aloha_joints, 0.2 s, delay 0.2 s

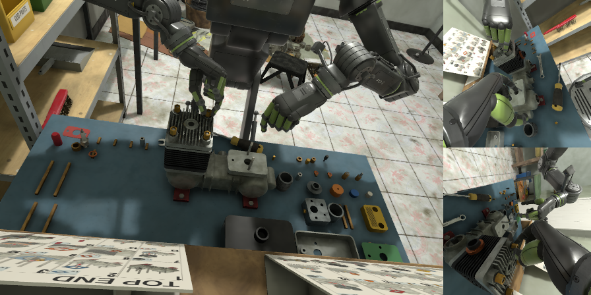R joints 67 66 -81 137 60 -38 -36, 392 -115 221, 63 9 -77, -16 99 -1, 0, tips 14 41 122, 16 62 124, 7 45 63, -10 43 55, -22 42 51. L joints 41 40 -46 124 67 -77 -8, 371 72 182, -1 0 -100, -31 95 0, 39, tips 15 -10 124, 15 -84 125, 7 -43 74, -10 -40 66, -21 -39 60. Torso joints 452. Base. Camera 892 -154 662, -66 13 -74, -1 98 18
[0.707, 0.702, -0.809, 2.166, 1.175, -1.347, -0.134, 0.41, 0.015, -0.010, 0.124, 0.015, -0.084, 0.125, 0.007, -0.043, 0.074, -0.010, -0.040, 0.066, -0.021, -0.039, 0.060, 1.176, 1.150, -1.419, 2.383, 1.050, -0.668, -0.626, 0.00, 0.014, 0.041, 0.122, 0.016, 0.062, 0.124, 0.007, 0.045, 0.063, -0.010, 0.043, 0.055, -0.022, 0.042, 0.051, 0.452, 0.000, 0.000, 0.000]

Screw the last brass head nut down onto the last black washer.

[0.707, 0.703, -0.808, 2.165, 1.176, -1.346, -0.136, 0.41, 0.015, -0.009, 0.125, 0.015, -0.084, 0.125, 0.007, -0.043, 0.074, -0.010, -0.040, 0.065, -0.021, -0.039, 0.060, 1.078, 1.065, -1.345, 2.478, 0.664, -0.903, -0.164, 0.00, 0.025, 0.087, 0.086, 0.030, 0.006, 0.078, 0.007, 0.045, 0.062, -0.010, 0.043, 0.056, -0.022, 0.042, 0.051, 0.452, 0.000, 0.000, 0.000]
